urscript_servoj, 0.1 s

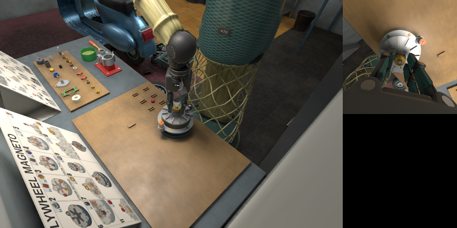R joints 125 22 50 114 -67 -57 53, 638 -10 130, 0 0 -100, 34 -94 0, 32. Torso joints 682. Base. Camera 1115 207 655, -60 -30 -74, -48 88 3
servoj([2.1756, 0.3917, 0.8755, 1.9923, -1.1648, -0.9940, 0.9308])
rq_move(183)
set_torso([0.682])
set_base([0.000, 0.000, 0.0000])

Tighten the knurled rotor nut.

servoj([2.1276, 0.4252, 0.9345, 1.9911, -1.2112, -1.0492, 0.4934])
set_base([0.000, 0.000, 0.0001])
